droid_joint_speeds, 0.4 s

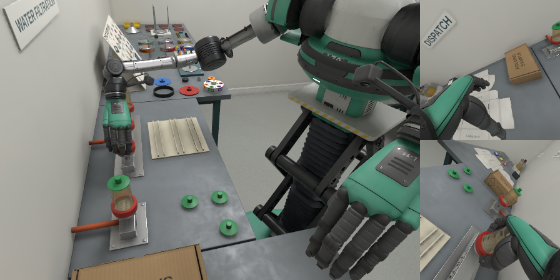R joints 42 40 -24 62 81 -79 -79, 552 -325 89, 9 -1 -100, 29 96 2, 54, tips 15 13 124, 22 82 126, 4 82 126, -12 78 122, -28 80 109. L joints 102 82 -93 130 66 -69 52, 440 270 287, 1 0 -100, -100 0 -1, 96, tips 15 12 123, 21 -106 124, 4 -106 125, -13 -107 122, -28 -104 102. Torso joints 327. Camera 714 330 585, -48 -64 -60, -82 57 3

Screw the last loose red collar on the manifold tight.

[-0.68, 0.08, 0.27, 1.03, -1.26, 0.69, 2.48, 0.60, 0.001, 0.011, -0.003, -0.001, -0.010, -0.002, 0.000, -0.008, -0.001, 0.000, -0.006, 0.001, 0.000, -0.007, 0.000, 0.00, 0.00, 0.00, -0.01, 0.00, 0.01, -0.01, 0.00, 0.000, 0.000, 0.000, 0.000, 0.000, 0.000, 0.000, 0.000, 0.000, 0.000, 0.000, 0.000, 0.000, 0.000, 0.000, 0.000]
